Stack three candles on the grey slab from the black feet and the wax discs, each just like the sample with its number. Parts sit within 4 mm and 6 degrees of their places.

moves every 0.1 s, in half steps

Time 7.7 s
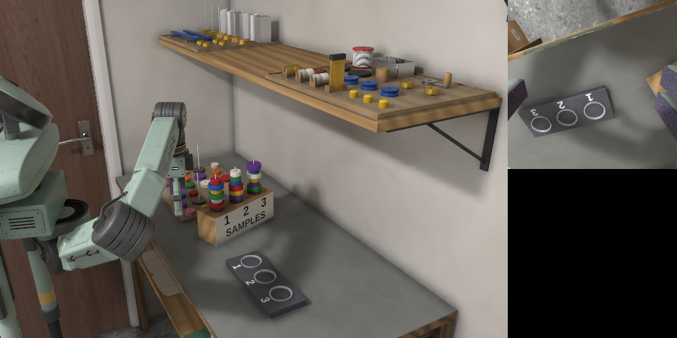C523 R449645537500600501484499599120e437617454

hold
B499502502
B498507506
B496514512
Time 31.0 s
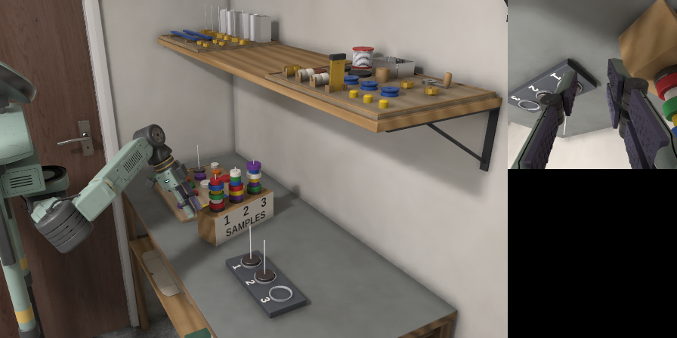C523 R451665571544590494514500599030e391636493

R439484622501488504500
R449492630501488504500
R456498632501488504500
R465502634501488504500
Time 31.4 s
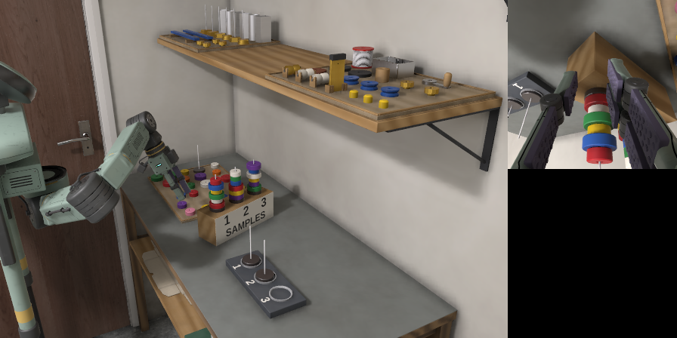C523 R441664598542591497506501600030e404625508

R471506637501488504500
R478512633501488504500e581496617
R484516636501488504500e582514625
R488520638503488503500e566510628
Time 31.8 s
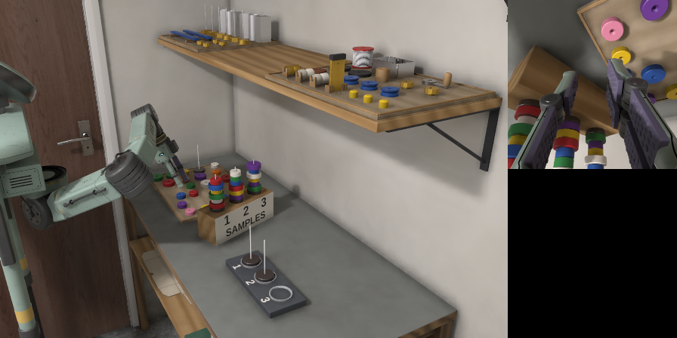C523 R437667625539592500498501600030e420622533

R489520637503488503500
R488518635503486503500e542520630
R491520635501488502500e538534632
R491522635501488502500e522528629
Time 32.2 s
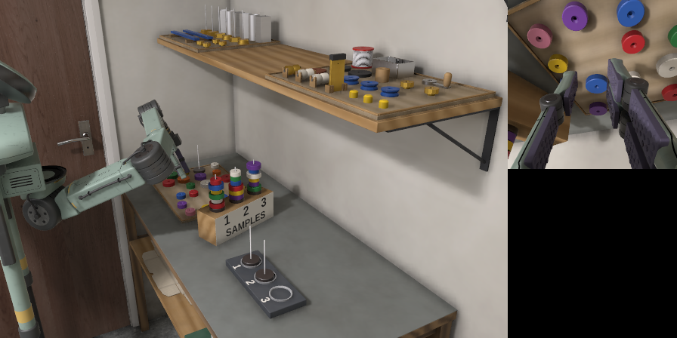C523 R435671654537593503490501600030e430625561

R490520634501488502500
R489520637501488502500
R492520637501490502500
R492520637503490500500
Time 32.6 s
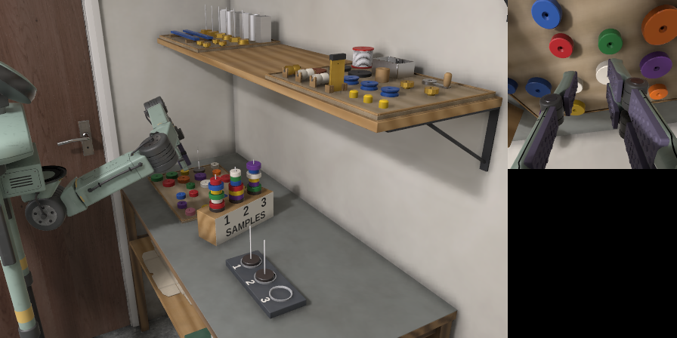C523 R433676682535594505483501599030e429628587

R491520635504490502500
R491520635503492500500
R492520634501492502500
R492518621
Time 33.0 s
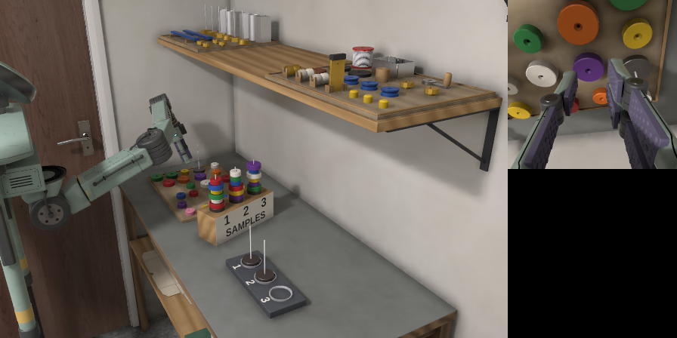C523 R431680709532594506478501597030e420633613

R494514603503494500500
R496510575
R500506548
R503502524
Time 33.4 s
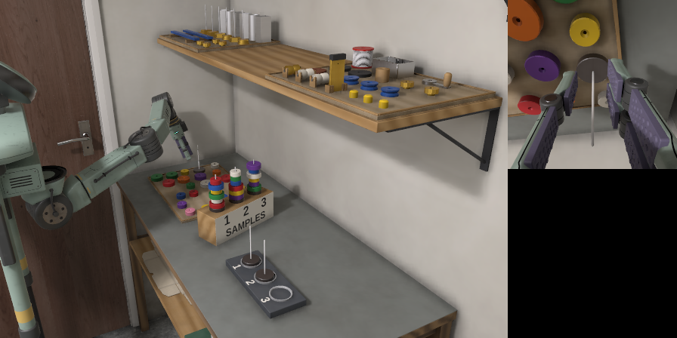C523 R429682723532594507476501597030e410637629

R502500509
hold
hold
R510512502
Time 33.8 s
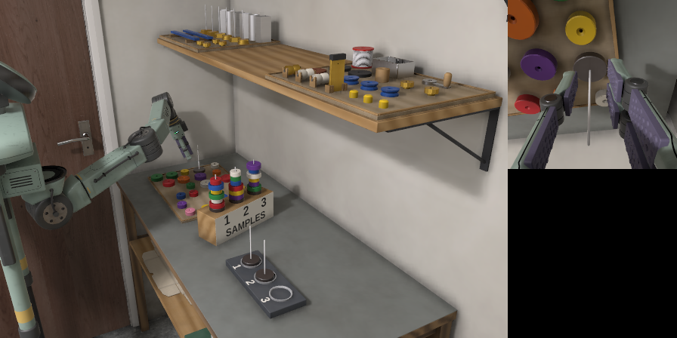C523 R430682724533594508476500597030e409637629

R520524501
R534534505
R543534507502500499500
R542528509
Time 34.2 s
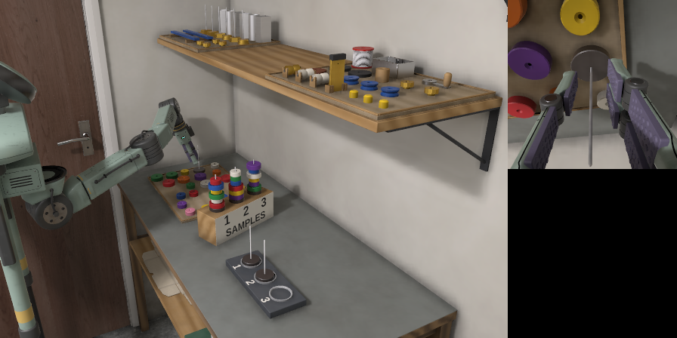C523 R437689725533594508476500597030e410640630

R535520507
R522510507
R511504504500500497470
R504502502
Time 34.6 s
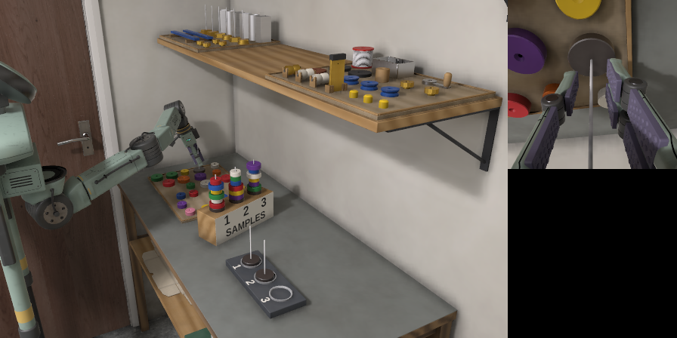C523 R441691726534594508476500597026e409643631

hold
hold
hold
hold
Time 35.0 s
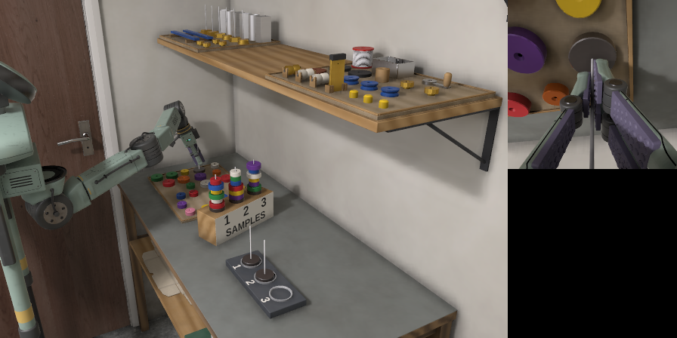C523 R441691726534594509476500597002e409643631

hold
hold
R500496500
R500478500
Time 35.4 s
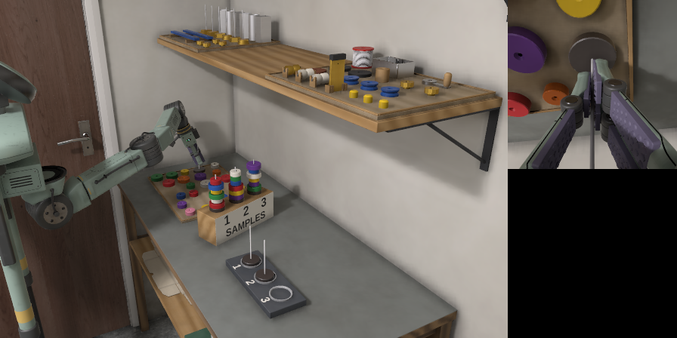C523 R441691726534594509476500597002e409643631

R500456497
R499422487
R498402470500502500500
R496410435500504500500
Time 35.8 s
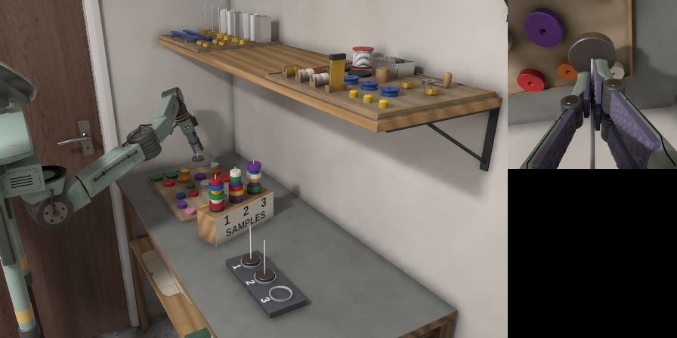C523 R441674722534594509476499597002e409635629

R497436399498504501500
R500462375498506501500e573468380
R498480367
R496492365497506503500
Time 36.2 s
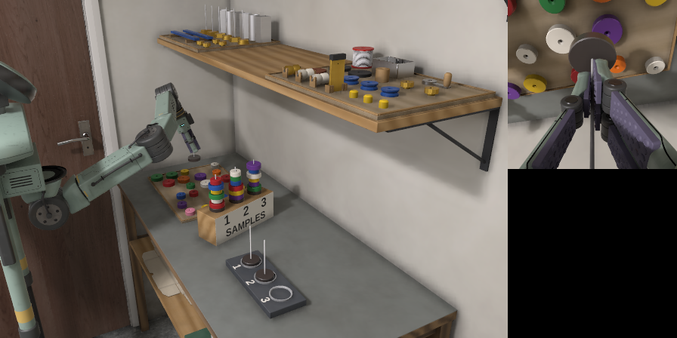C523 R440666696535593508479499598002e422628606

R495494361497506503500
R495494364498508504500
R497494362500508503500
R497494362498508501500
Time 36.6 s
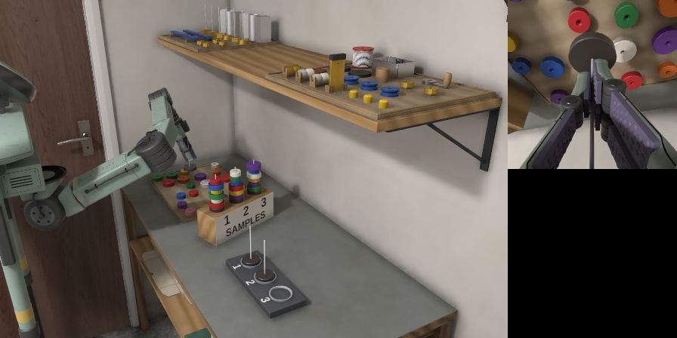C523 R439665668535593507484498599002e429624579

R494494362497508503500
R495492364497508503500
R498492364497508503500
R498494364498508501500e481516375
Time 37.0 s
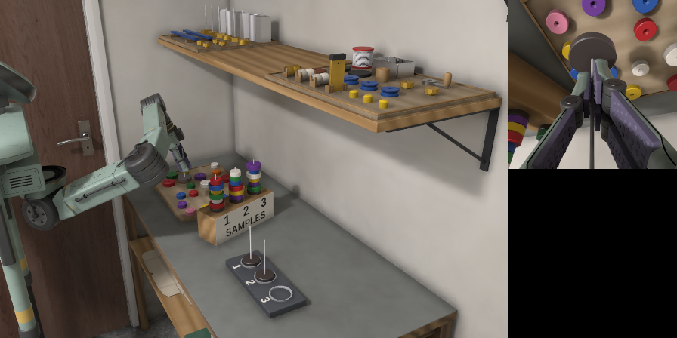C523 R439663640535594505489499599002e428624552

R499494362498508501500e474524376
R505494363498508501500
R513492363497508503500
R520490368497508503500e436510384
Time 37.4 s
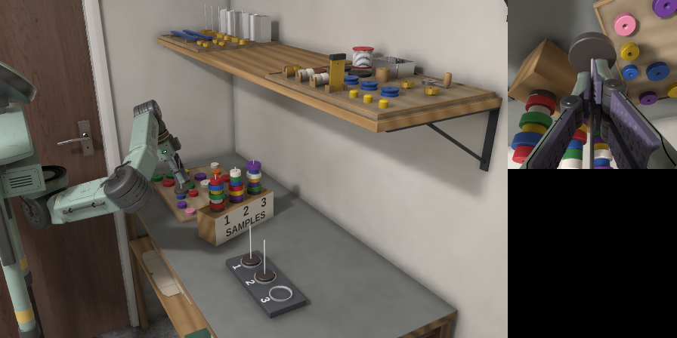C523 R440661612535594503494499600002e420629526

R529490369498510501500e424506389
R540490369500510500500e423514400
R548490376498508501500e421506415
R561490378498508501500e425506430
